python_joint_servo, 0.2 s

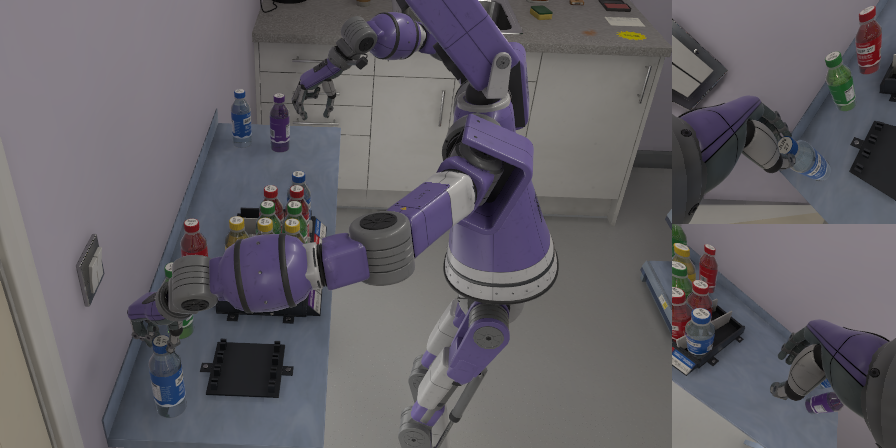R joints 85 74 -64 124 76 -70 31, 418 -240 243, 0 0 -100, 94 34 0, 39, tips 15 20 124, 24 74 125, 7 74 125, -10 40 66. L joints 117 73 -122 60 129 -50 -46, 487 543 171, 2 0 -100, -95 31 -2, 24, tips 15 -27 124, 24 -66 126, 7 -66 125, -10 -40 63. Torso joints 533. Base. Camera 0 1376 1082, 18 -80 -58, -97 -23 3
right.servo_j([1.483, 1.291, -1.112, 2.163, 1.324, -1.229, 0.538])
right.gripper.move(0.039)
right.move_thumb(0.015, 0.020, 0.124)
right.move_index(0.024, 0.074, 0.125)
right.move_middle(0.007, 0.074, 0.125)
right.move_ring(-0.010, 0.040, 0.066)
left.servo_j([2.038, 1.280, -2.123, 1.040, 2.248, -0.879, -0.811])
left.gripper.move(0.024)
left.move_thumb(0.015, -0.027, 0.124)
left.move_index(0.024, -0.066, 0.126)
left.move_middle(0.007, -0.066, 0.125)
left.move_ring(-0.010, -0.040, 0.063)
torso.move(0.533)
base.move(0.000, 0.000, 0.000)

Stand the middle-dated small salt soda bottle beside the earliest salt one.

right.move_middle(0.006, 0.073, 0.125)
left.servo_j([2.040, 1.281, -2.123, 1.041, 2.246, -0.881, -0.809])
left.gripper.move(0.009)
left.move_thumb(0.017, -0.048, 0.117)
left.move_index(0.022, -0.054, 0.123)
left.move_middle(0.006, -0.057, 0.121)
left.move_ring(-0.010, -0.040, 0.061)
